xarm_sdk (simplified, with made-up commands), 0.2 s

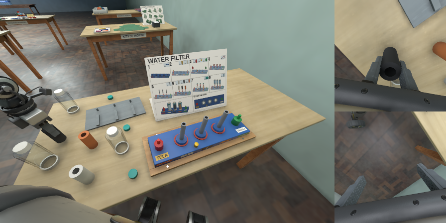R 330 -431 229, 1 0 -100, 100 9 1, 110. L 257 535 79, 0 0 -100, -18 -98 0, 35. Base. Head 15 46. Camera 118 21 465, 67 18 -72, 26 -97 0
right.set_servo_cartesian([329.6, -430.6, 228.6, 179.7, -0.2, 94.9])
right.set_gripper_position(850)
left.set_servo_cartesian([257.1, 534.6, 78.9, -179.9, -0.2, -10.4])
left.set_gripper_position(271)
base.move(0.0, 0.0, 0.0)
head.move(14.9, 45.8)

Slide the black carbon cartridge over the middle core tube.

right.set_servo_cartesian([329.6, -430.9, 228.2, 179.7, -0.2, 94.9])
left.set_servo_cartesian([265.3, 503.2, 115.2, -179.9, -0.8, -12.5])
left.set_gripper_position(247)
base.move(0.0, -0.1, 0.0)
head.move(14.8, 45.8)
